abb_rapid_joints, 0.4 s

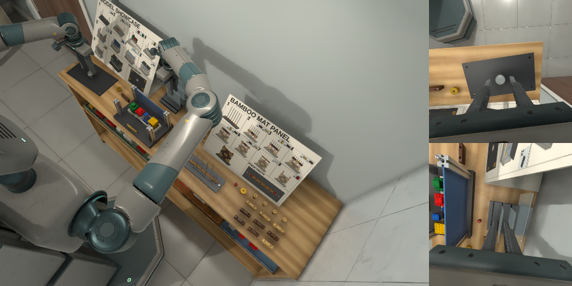R joints 98 7 -106 68 -77 79 -21, 700 11 98, 0 0 -100, 99 -17 0, 17. L joints 83 61 -87 95 -94 87 -151, 606 436 59, -1 0 -100, 10 100 0, 50. Torso joints 630. Base. Camera 73 -467 1141, 42 15 -89, 50 -86 9
T_ROB_R: MoveAbsJ [98.1,6.8,-106.2,68.4,-77.1,78.8,-20.8], vmax, fine, tool0;
T_ROB_R: g_MoveTo 16.9;
T_ROB_L: MoveAbsJ [83.4,60.6,-87.3,94.9,-93.6,87.4,-151.2], vmax, fine, tool0;
T_ROB_L: g_MoveTo 49.8;
Set_torso [629.5];
Set_base [0.0,0.0,0.0];

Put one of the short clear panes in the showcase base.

T_ROB_R: MoveAbsJ [98.5,6.7,-106.0,68.1,-76.9,79.3,-21.0], vmax, fine, tool0;
T_ROB_R: g_MoveTo 0.0;
Set_base [-0.1,0.0,0.0];
